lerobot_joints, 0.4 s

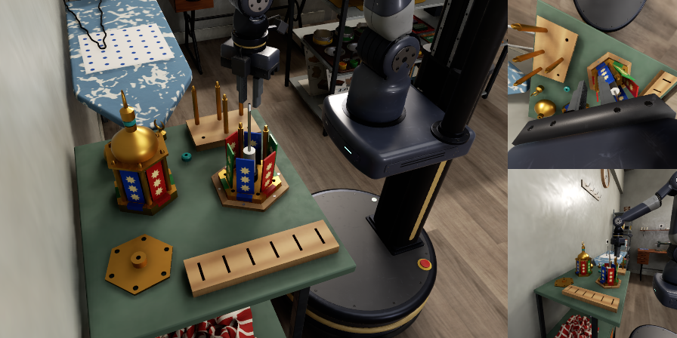R joints -5 15 101 0 63 -36, 415 31 173, 0 0 -100, -65 76 0, 24. Torso joints 480. Base. Camera 671 752 683, -25 -68 -68, -94 34 0
{"j1.pos": -4.8, "j2.pos": 15.4, "j3.pos": 101.2, "j4.pos": 0.3, "j5.pos": 63.1, "j6.pos": -35.5, "grip.pos": 21, "t1.pos": 480.1, "forward.pos": 0.0, "left.pos": 0.0, "turn_left.pos": 0.0}

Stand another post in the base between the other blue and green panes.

{"j1.pos": 7.4, "j2.pos": 19.5, "j3.pos": 96.3, "j4.pos": 0.1, "j5.pos": 64.0, "j6.pos": -47.6, "grip.pos": 21, "t1.pos": 480.0, "forward.pos": 0.0, "left.pos": 0.2, "turn_left.pos": 0.0}
